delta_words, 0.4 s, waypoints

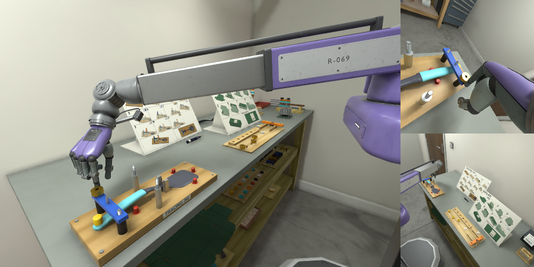R -256 270 430, 0 100 0, -17 0 -98, 14, tips 15 23 122, 16 67 123, 7 36 86, -8 31 78, -18 32 70. Base. Camera 358, 0 32 95, 100 1 0

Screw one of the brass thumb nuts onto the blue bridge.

R left 2 up 1 away 1 open 4t500500500i498508500r500500499l500500501 B500500500
